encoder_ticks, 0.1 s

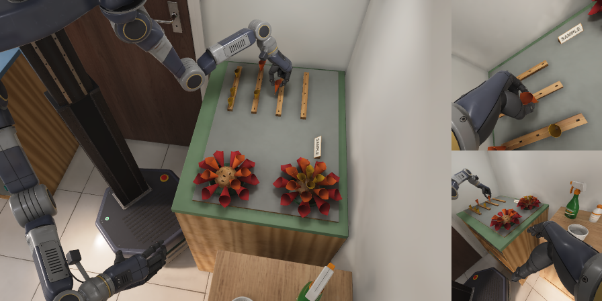R joints 17 44 -11 45 65 -104 -47, 501 -123 174, -55 42 -72, 52 85 10, 96, tips 15 -12 123, 21 106 124, 4 106 125, -13 107 122, -28 104 102. L joints 75 31 5 67 20 -79 -36, 263 660 99, -2 -18 -98, -75 -65 13, 8, tips 15 -30 124, 15 -61 125, 7 -45 63, -10 -42 56, -22 -42 51. Torso joints 697. Base. Camera 899 -103 1066, -45 34 -83, 65 76 -5
2236,2551,1920,2561,2792,864,1516,96,15,-12,123,21,106,124,4,106,125,-13,107,122,-28,104,102,2903,2406,2100,2815,2281,1147,1637,8,15,-30,124,15,-61,125,7,-45,63,-10,-42,56,-22,-42,51,697,0,0,2048

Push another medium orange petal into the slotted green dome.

2236,2551,1920,2561,2792,864,1516,96,15,-12,123,21,106,124,4,106,125,-13,107,122,-28,104,102,2870,2370,2107,2887,2236,1111,1780,0,15,-37,122,16,-53,123,7,-46,63,-10,-42,57,-21,-42,51,697,0,0,2048
